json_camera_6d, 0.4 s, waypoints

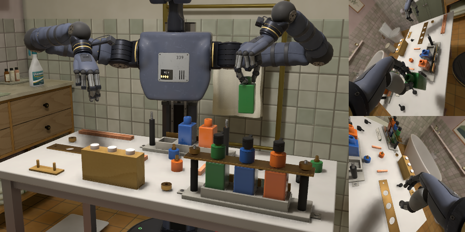R -262 -65 1250, -1 97 23, 38 22 -90, 40, tips 15 19 125, 24 74 126, 6 74 125, -10 40 66, -22 39 60. L 225 -116 1202, 0 97 24, 94 -8 34, 17, tips 15 -27 124, 23 -62 125, 5 -58 125, -10 -40 57, -21 -40 52. Base. Camera 1277, 0 -97 -24
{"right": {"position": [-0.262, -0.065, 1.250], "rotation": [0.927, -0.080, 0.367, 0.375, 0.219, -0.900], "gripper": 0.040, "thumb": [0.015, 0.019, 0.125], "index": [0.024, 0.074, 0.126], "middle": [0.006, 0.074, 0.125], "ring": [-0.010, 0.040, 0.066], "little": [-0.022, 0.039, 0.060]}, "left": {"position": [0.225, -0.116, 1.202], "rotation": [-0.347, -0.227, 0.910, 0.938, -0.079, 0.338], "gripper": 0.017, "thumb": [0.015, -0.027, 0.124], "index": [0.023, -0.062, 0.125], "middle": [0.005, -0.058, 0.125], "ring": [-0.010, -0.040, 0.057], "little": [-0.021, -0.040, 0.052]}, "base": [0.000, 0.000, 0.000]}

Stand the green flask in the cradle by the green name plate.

{"right": {"position": [-0.262, -0.066, 1.250], "rotation": [0.927, -0.081, 0.367, 0.376, 0.219, -0.901], "gripper": 0.041, "thumb": [0.015, 0.019, 0.125], "index": [0.024, 0.074, 0.126], "middle": [0.006, 0.074, 0.125], "ring": [-0.010, 0.040, 0.066], "little": [-0.022, 0.039, 0.060]}, "left": {"position": [0.138, -0.163, 1.213], "rotation": [-0.332, -0.227, 0.916, 0.943, -0.077, 0.323], "gripper": 0.003, "thumb": [0.016, -0.046, 0.119], "index": [0.022, -0.052, 0.122], "middle": [0.005, -0.049, 0.121], "ring": [-0.010, -0.042, 0.056], "little": [-0.021, -0.041, 0.051]}, "base": [0.000, 0.000, 0.000]}
